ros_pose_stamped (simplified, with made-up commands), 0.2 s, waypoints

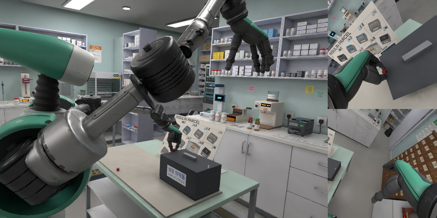R 568 -135 556, 0 0 -100, 100 0 0, 96, tips 15 -12 123, 21 106 124, 4 106 125, -13 107 122, -28 104 102. L 571 324 157, 1 2 -100, -96 -26 -1, 5, tips 15 -32 124, 16 -59 126, 7 -45 64, -10 -42 58, -21 -41 53. Base. Camera 96 -665 523, 38 91 -15, 93 -38 4
right_pose: {position: {x: 0.5683, y: -0.1350, z: 0.5561}, orientation: {x: -0.706, y: -0.708, z: 0.002, w: 0.002}}
right_gripper: {position: 0.0960}
right_thumb: {thumb_x: 0.0150, thumb_y: -0.0120, thumb_z: 0.1231}
right_index: {index_x: 0.0211, index_y: 0.1056, index_z: 0.1242}
right_middle: {middle_x: 0.0039, middle_y: 0.1063, middle_z: 0.1253}
right_ring: {ring_x: -0.0125, ring_y: 0.1067, ring_z: 0.1216}
right_little: {little_x: -0.0281, little_y: 0.1044, little_z: 0.1022}
left_pose: {position: {x: 0.5714, y: 0.3236, z: 0.1567}, orientation: {x: -0.795, y: 0.606, z: 0.002, w: 0.008}}
left_gripper: {position: 0.0050}
left_thumb: {thumb_x: 0.0149, thumb_y: -0.0322, thumb_z: 0.1244}
left_index: {index_x: 0.0155, index_y: -0.0594, index_z: 0.1261}
left_middle: {middle_x: 0.0067, middle_y: -0.0449, middle_z: 0.0643}
left_ring: {ring_x: -0.0098, ring_y: -0.0424, ring_z: 0.0580}
left_little: {little_x: -0.0212, little_y: -0.0415, little_z: 0.0526}
base: {forward: 0.0000, left: 0.0000, turn_left: 0.000}

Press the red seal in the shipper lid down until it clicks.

right_pose: {position: {x: 0.5684, y: -0.1353, z: 0.5562}, orientation: {x: -0.707, y: -0.707, z: 0.000, w: 0.001}}
left_pose: {position: {x: 0.5713, y: 0.3235, z: 0.1570}, orientation: {x: -0.795, y: 0.606, z: 0.006, w: 0.008}}
left_gripper: {position: 0.0069}
left_thumb: {thumb_x: 0.0149, thumb_y: -0.0303, thumb_z: 0.1243}
left_index: {index_x: 0.0156, index_y: -0.0601, index_z: 0.1259}
left_middle: {middle_x: 0.0067, middle_y: -0.0449, middle_z: 0.0642}
left_ring: {ring_x: -0.0099, ring_y: -0.0417, ring_z: 0.0585}
left_little: {little_x: -0.0213, little_y: -0.0399, little_z: 0.0542}
base: {forward: -0.0001, left: 0.0000, turn_left: 0.000}
